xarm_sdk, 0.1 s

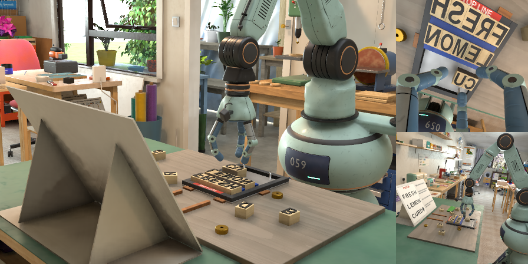R 364 -21 77, 2 1 -100, -12 -99 -1, 53, tips 0 -34 146, 30 18 146, -30 17 147. Base. Camera 1264 735 412, -69 -68 -23, -70 71 2
arm.set_servo_cartesian([363.5, -21.2, 77.4, -179.4, -0.9, -6.9])
arm.set_gripper_position(317)
arm.move_thumb(0.0, -34.4, 146.4)
arm.move_index(30.0, 17.6, 146.4)
arm.move_middle(-29.7, 17.3, 146.7)
base.move(0.0, 0.0, 0.0)

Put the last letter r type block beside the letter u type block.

arm.set_servo_cartesian([410.0, -50.2, 86.1, -179.8, -0.5, -17.4])
arm.set_gripper_position(316)
arm.move_thumb(0.0, -34.5, 146.4)
arm.move_index(30.2, 17.6, 146.3)
arm.move_middle(-29.7, 17.7, 146.6)
base.move(0.1, 0.0, 0.0)
